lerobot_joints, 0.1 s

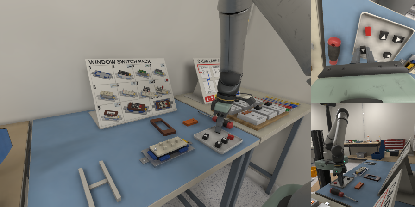R joints 3 41 -38 117 44 37 86, 413 -257 27, 0 0 -100, -38 92 0, 17. Torso joints 557. Camera 91 307 346, 76 -54 -36, -56 -82 6
{"j1.pos": 3.3, "j2.pos": 41.4, "j3.pos": -38.4, "j4.pos": 116.9, "j5.pos": 43.6, "j6.pos": 36.5, "j7.pos": 86.0, "grip.pos": 16, "t1.pos": 556.5}

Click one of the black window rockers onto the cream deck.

{"j1.pos": 0.4, "j2.pos": 38.2, "j3.pos": -41.6, "j4.pos": 117.0, "j5.pos": 40.1, "j6.pos": 39.5, "j7.pos": 88.3, "grip.pos": 0, "t1.pos": 556.6}
